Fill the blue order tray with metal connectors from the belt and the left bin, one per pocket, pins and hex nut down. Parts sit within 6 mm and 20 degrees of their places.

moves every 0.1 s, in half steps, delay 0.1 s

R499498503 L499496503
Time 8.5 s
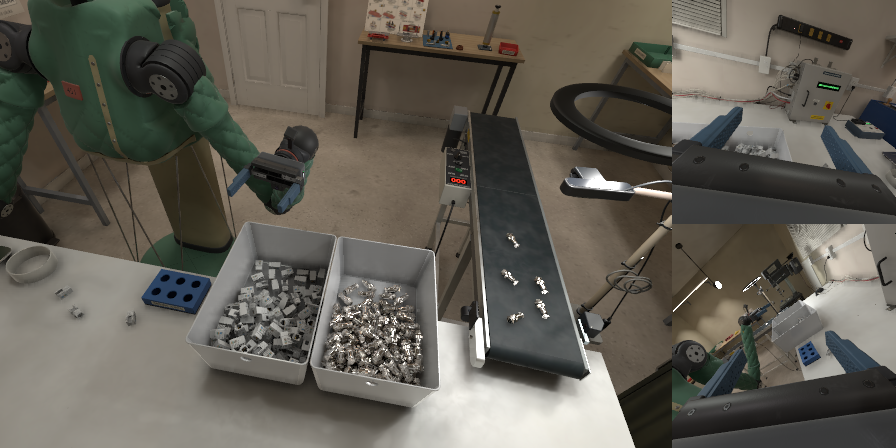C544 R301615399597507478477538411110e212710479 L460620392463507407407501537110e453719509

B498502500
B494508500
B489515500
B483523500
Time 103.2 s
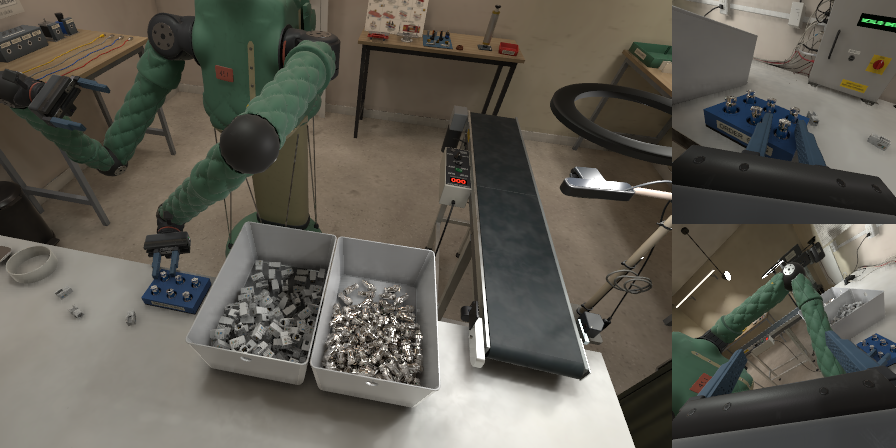C544 R355606456598507479478539410110e290703539 L392692395519510402402500480032e460595410

L504468502503500501500
L506448506508502502500
L511438510517506504500
L515430512525508506500
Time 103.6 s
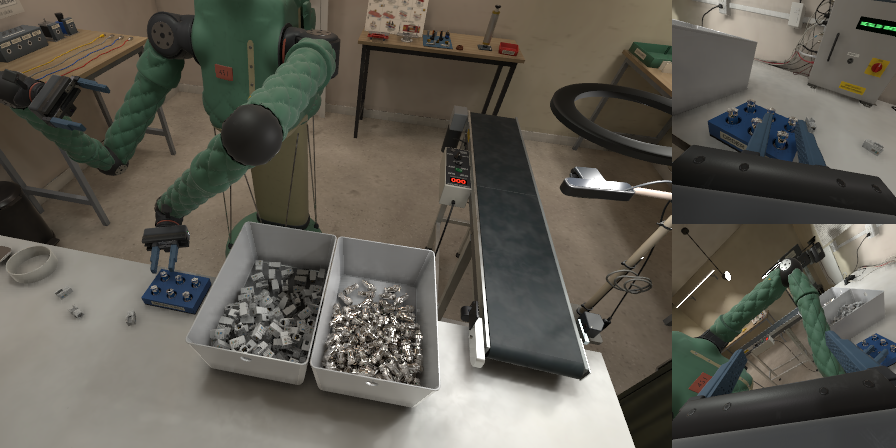C544 R355606456598507479478539410110e290703540 L393685396519514403402500481032e462590410

L517430513532510506500e579426499
L519438516535510504500
L519442516538512505500
L519448516540512504500
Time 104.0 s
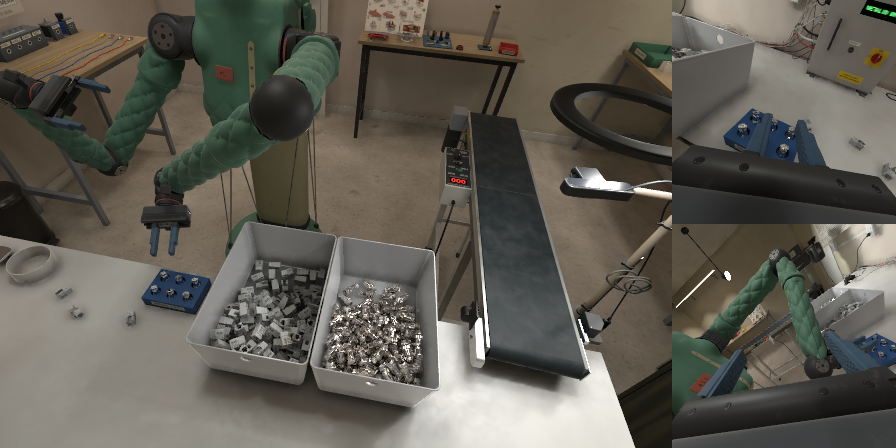C544 R355606456598507479478539410110e290703539 L396672399511536407401500488032e477575410

L519454516539512502500e595450510
L519460516536510501500e583460513
L517464516532510502500e576470512
L513472513527508502500e558482511
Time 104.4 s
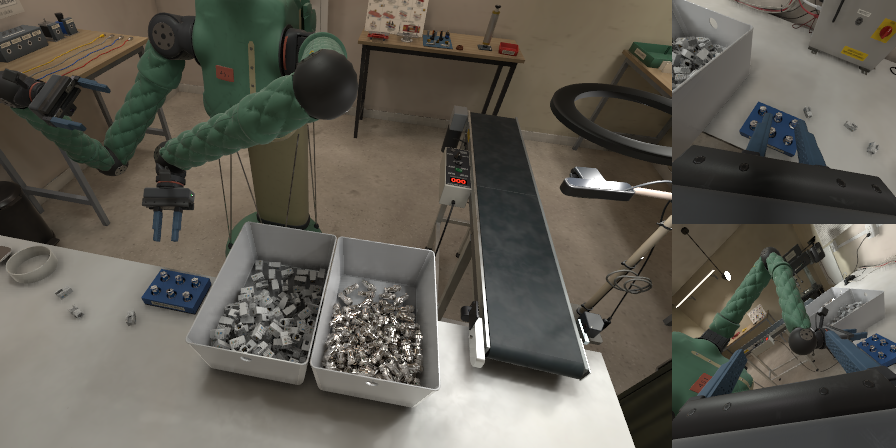C544 R355606456598507479478539410110e290703539 L400664402503559419400501497032e497564412

L511478510522506501500
L509486506514504501500
L507490503509502499500
L504494502504502500500
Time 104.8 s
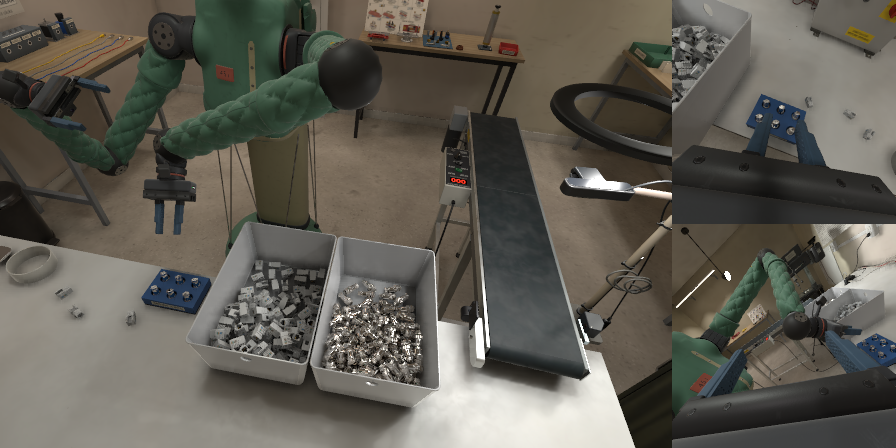C544 R355606456598507479478539410110e290703539 L401660403500570428400500501032e507560414

hold
hold
hold
hold
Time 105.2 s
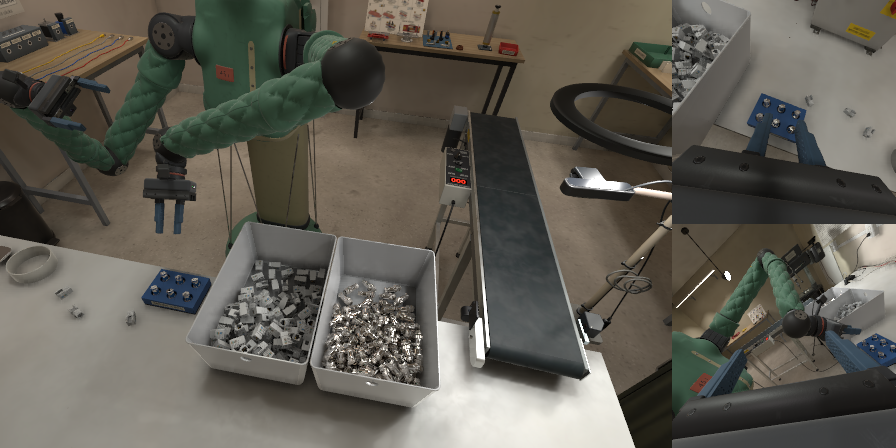C544 R355606456598507479478539410110e290703539 L402660403499571429400500501032e508559415

hold
hold
hold
hold
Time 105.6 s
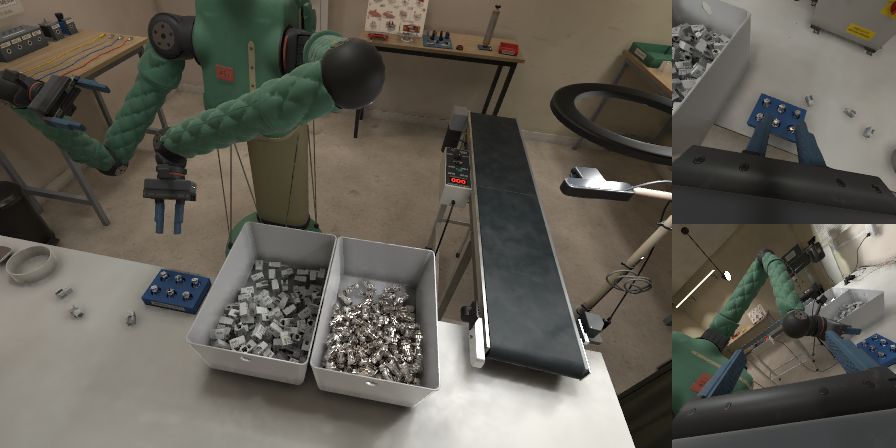C544 R355606456598507479478539410110e290703539 L402660403499571429400500501032e508559415

hold
hold
hold
hold
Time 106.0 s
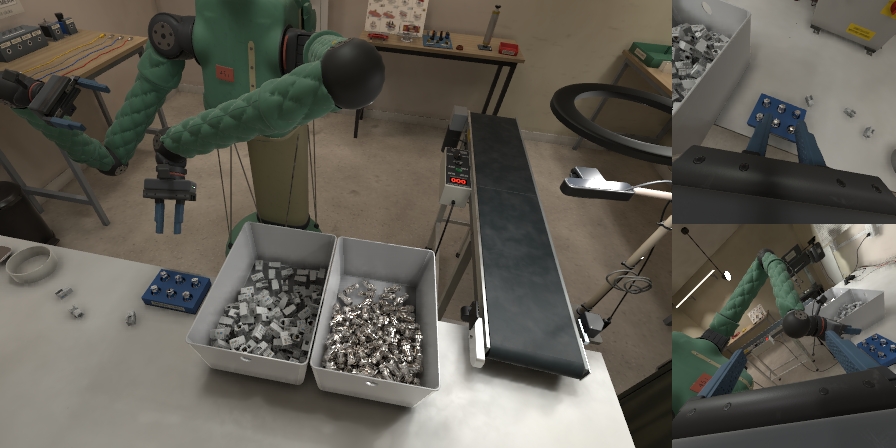C544 R355606456598507479478539410110e290703539 L402660403499571429400500501032e508559415

done
